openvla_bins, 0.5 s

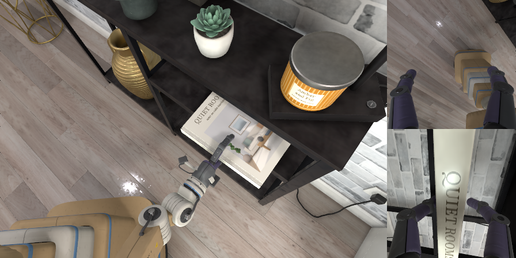R 105 43 700, 62 -69 36, -2 -48 -88, 48, tips 0 -29 147, 0 36 145. L -790 -159 412, 10 41 91, 99 -10 -6, 126, tips 0 75 146, 0 -74 147. Camera 1253, -10 -38 -92

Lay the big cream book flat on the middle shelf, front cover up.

128 128 128 128 128 128 125 128 131 129 128 120 129 128 128 128 128 128 128 255 128 128 128 128 128 128
